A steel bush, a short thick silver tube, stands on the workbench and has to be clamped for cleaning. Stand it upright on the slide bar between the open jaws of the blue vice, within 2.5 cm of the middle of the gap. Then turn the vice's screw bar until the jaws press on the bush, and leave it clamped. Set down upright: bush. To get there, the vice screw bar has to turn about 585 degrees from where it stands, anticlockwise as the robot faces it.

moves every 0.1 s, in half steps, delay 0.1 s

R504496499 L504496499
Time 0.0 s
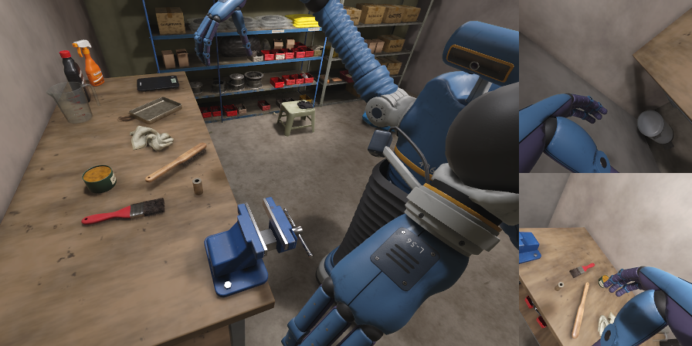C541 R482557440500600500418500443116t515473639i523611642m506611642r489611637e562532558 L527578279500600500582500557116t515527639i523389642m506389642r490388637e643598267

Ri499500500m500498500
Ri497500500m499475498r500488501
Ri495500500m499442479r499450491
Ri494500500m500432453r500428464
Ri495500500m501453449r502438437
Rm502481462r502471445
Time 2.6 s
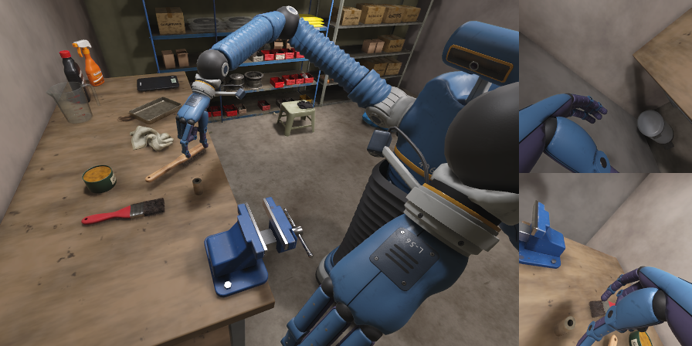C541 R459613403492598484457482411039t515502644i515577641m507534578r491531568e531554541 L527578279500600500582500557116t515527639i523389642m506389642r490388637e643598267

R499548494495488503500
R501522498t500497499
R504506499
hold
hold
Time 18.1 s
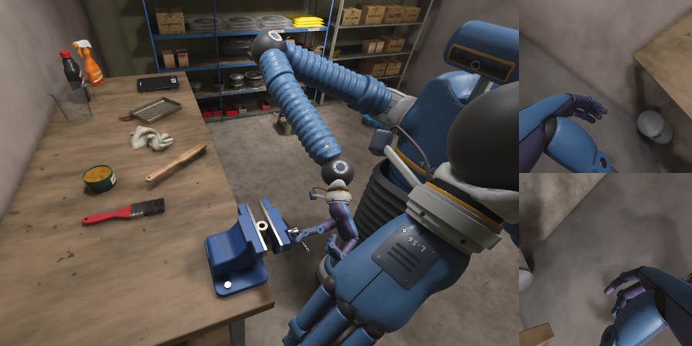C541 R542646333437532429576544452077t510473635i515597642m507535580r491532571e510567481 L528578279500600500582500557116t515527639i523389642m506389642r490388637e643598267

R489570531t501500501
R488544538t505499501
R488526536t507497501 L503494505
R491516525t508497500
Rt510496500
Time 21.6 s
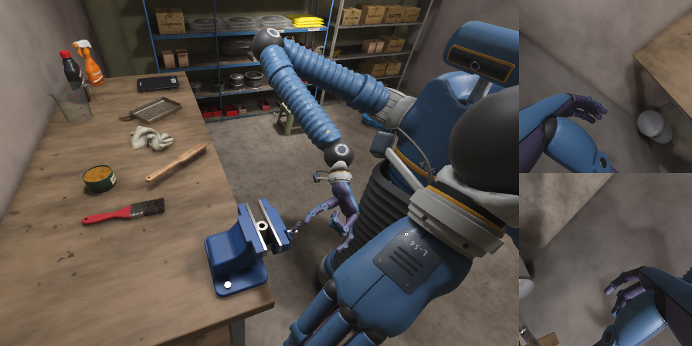C541 R549641355438532428577542452065t515486641i515597642m507535580r491532571e512565501 L528578279500600500582500557116t515527639i523389642m506389642r490388637e643598267

R509428539e539440553
R507444529e532454540
R506460519e522470524
R502480510
hold
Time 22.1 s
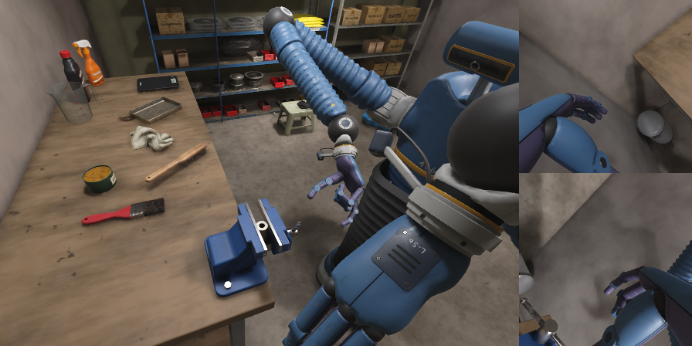C541 R551626363438532428577542452065t515486641i515597642m507535580r491532571e522551514 L528578279500600500582500557116t515527639i523389642m506389642r490388637e643598267

R502498500
hold
hold
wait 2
R504496499
hold
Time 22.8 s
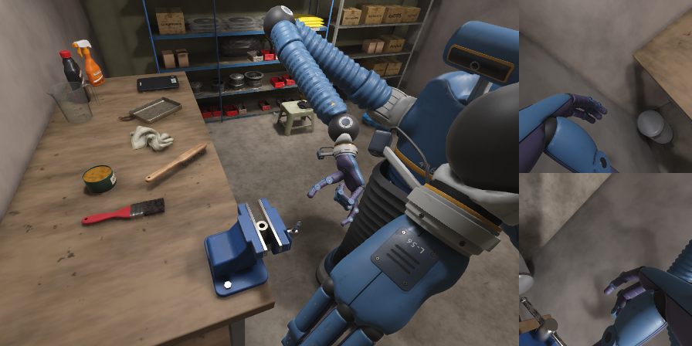C541 R551626363438532429577542452065t515486641i515597642m507535580r491532571e522550514 L527578279500600500582500557116t515527639i523389642m506389642r490388637e643598267

hold
hold
hold
hold
hold
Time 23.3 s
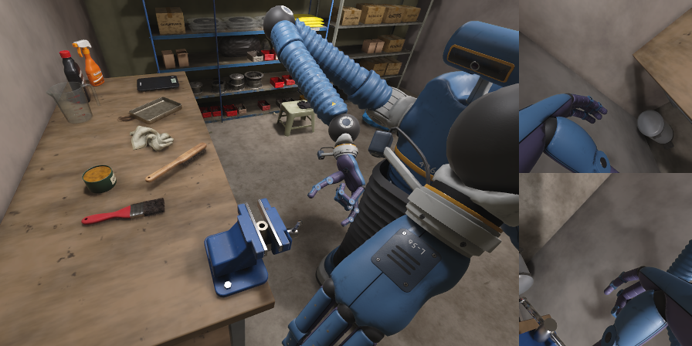C541 R551626363438532428577542452065t515486641i515597642m507535580r491532571e522550514 L527578279500600500582500557116t515527639i523389642m506389642r490388637e643598267

hold
hold
hold
hold
hold
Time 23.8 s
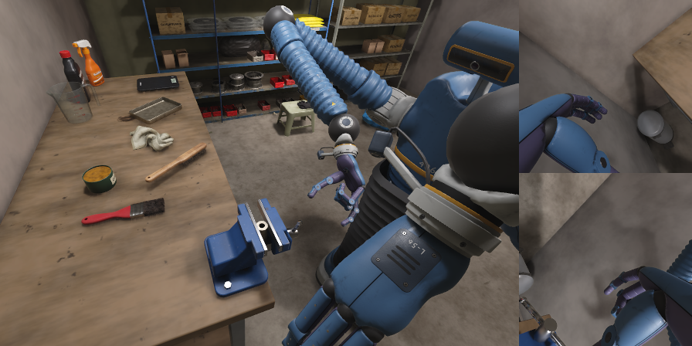C541 R551626363438532428577542452065t515486641i515597642m507535580r491532571e522550514 L527578279500600500582500557116t515527639i523389642m506389642r490388637e643598267

done
